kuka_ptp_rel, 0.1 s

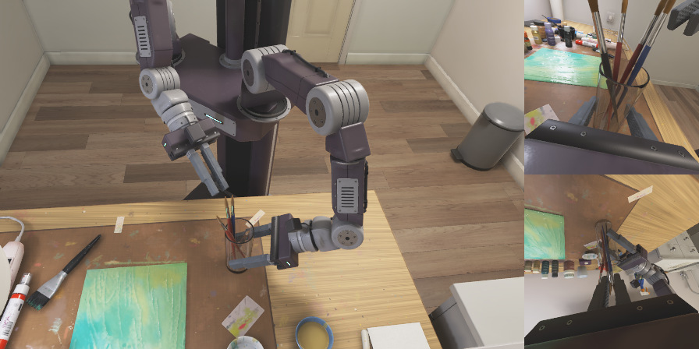R joints -47 32 120 142 36 18, 358 266 212, 28 82 -50, -95 31 -2, 13. L joints 59 66 89 53 74 -158, 388 343 64, 44 -75 -50, -86 -50 0, 61. Torso joints 617. Camera 724 567 796, -58 -31 -75, -55 83 8

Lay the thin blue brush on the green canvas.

R: PTP_REL {A1 -0.57, A2 2.17, A3 -2.67, A4 0.42, A5 -0.55, A6 0.09}
L: PTP_REL {A1 0.00, A2 -0.05, A3 0.09, A4 0.01, A5 -0.03, A6 -0.04}
L: GRIP(50.6)
